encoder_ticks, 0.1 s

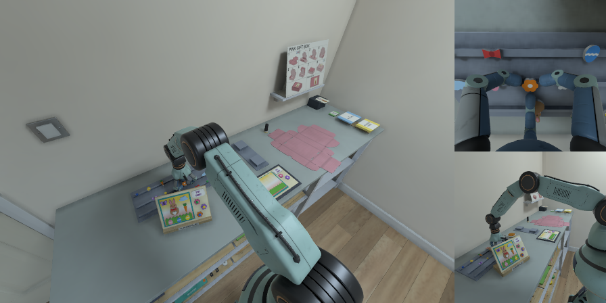R joints -4 61 68 -1 47 -55, 619 48 17, -1 0 -100, 51 86 0, 33, tips 0 -24 132, 21 12 132, -21 12 133. Torso joints 312. Base. Camera 38 164 769, 60 -41 -68, -56 -83 0
1999,2740,2819,2041,2581,1425,33,0,-24,132,21,12,132,-21,12,133,312,0,0,2048

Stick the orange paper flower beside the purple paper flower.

1999,2739,2820,2041,2581,1426,26,0,-19,132,17,10,132,-16,9,133,312,0,0,2048
